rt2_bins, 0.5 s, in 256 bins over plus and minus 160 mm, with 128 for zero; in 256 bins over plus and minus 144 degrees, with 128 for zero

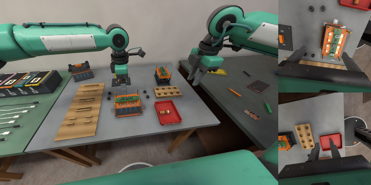R 429 -298 205, 0 0 -100, -100 0 0, 31. L 502 8 157, 0 -1 -100, -100 1 0, 110. Base. Head -8 45. Camera 135 -13 456, 70 -10 -70, -14 -99 0

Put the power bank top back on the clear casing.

0 128 128 128 128 128 128 183 211 141 93 128 128 128 186 128 128 128 128 128
